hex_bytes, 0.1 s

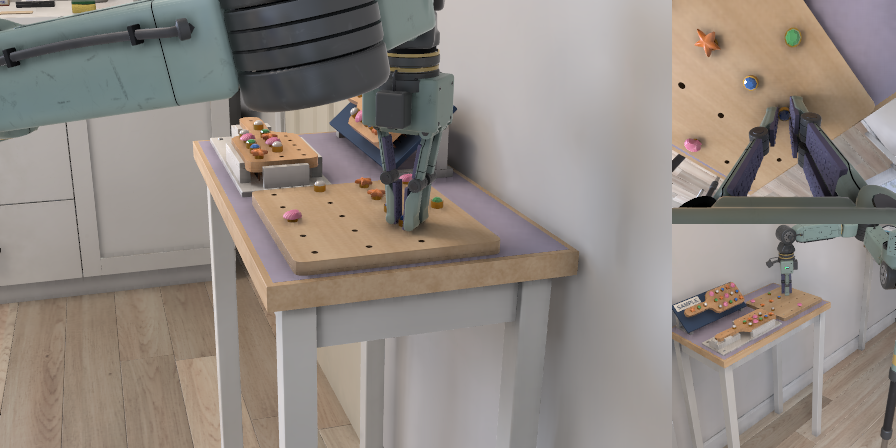R 75 297 879, 0 100 0, 88 0 -47, 12. Camera 317, 0 34 94, 100 0 0

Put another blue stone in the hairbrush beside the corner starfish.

7FF800773800800800FFF
